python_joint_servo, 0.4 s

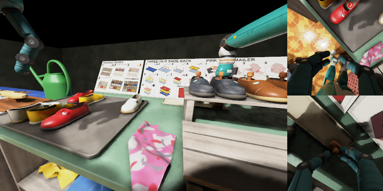R joints 110 53 -93 34 -72 82 -112, 679 -376 73, 0 0 -100, 42 -91 0, 23, tips 0 -21 146, 12 20 147, -12 20 147. L joints 113 92 -67 131 -70 92 2, 380 248 207, 1 0 -100, 43 -90 0, 24, tips 0 21 146, 12 -20 146, -12 -20 146. Torso joints 390. Base. Head 0 15. Camera 190 0 203, 97 0 -26, 0 -100 0
right.servo_j([1.911, 0.924, -1.620, 0.589, -1.252, 1.431, -1.951])
right.gripper.move(0.023)
right.move_thumb(0.000, -0.021, 0.146)
right.move_index(0.012, 0.020, 0.147)
right.move_middle(-0.012, 0.020, 0.147)
left.servo_j([1.979, 1.604, -1.167, 2.280, -1.214, 1.612, 0.029])
left.gripper.move(0.024)
left.move_thumb(0.000, 0.021, 0.146)
left.move_index(0.012, -0.020, 0.146)
left.move_middle(-0.012, -0.020, 0.146)
torso.move(0.390)
base.move(0.000, 0.000, 0.000)
head.move(-0.001, 0.263)

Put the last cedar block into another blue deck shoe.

right.servo_j([1.896, 0.917, -1.618, 0.585, -1.253, 1.416, -1.952])
right.gripper.move(0.002)
right.move_thumb(0.000, -0.006, 0.142)
right.move_index(0.012, 0.008, 0.144)
right.move_middle(-0.012, 0.008, 0.144)
left.gripper.move(0.025)
left.move_thumb(0.000, 0.021, 0.145)
left.move_index(0.012, -0.020, 0.147)
